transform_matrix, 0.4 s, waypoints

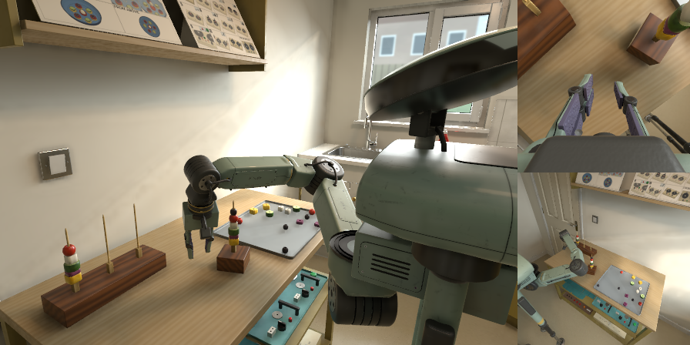R 660 -16 150, 28 -21 -94, -63 -77 -1, 35. Base. Camera 128 550 574, 50 -82 -27, -85 -52 1
matrix: 0.723 -0.633 0.275 0.660 -0.597 -0.774 -0.212 -0.016 0.347 -0.011 -0.938 0.150; gripper: 0.035
base: 0.000 0.000 0.000

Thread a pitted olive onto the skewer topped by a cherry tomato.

matrix: 0.464 -0.871 0.165 0.587 -0.818 -0.492 -0.297 -0.146 0.340 0.002 -0.941 0.122
